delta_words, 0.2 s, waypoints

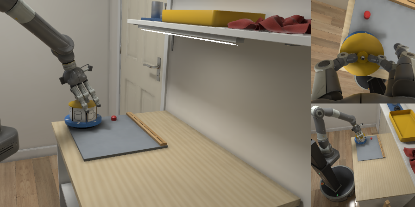R -325 411 1311, 27 95 16, 61 -5 -79, 25, tips 0 -27 157, 30 95 177, 0 22 159, -30 94 176. Base. Camera 541, 2 29 96, 100 -5 0

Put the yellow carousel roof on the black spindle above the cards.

R up 10 tipright 1 open 2t500498500i500500500m500501500r500500500 B500500500
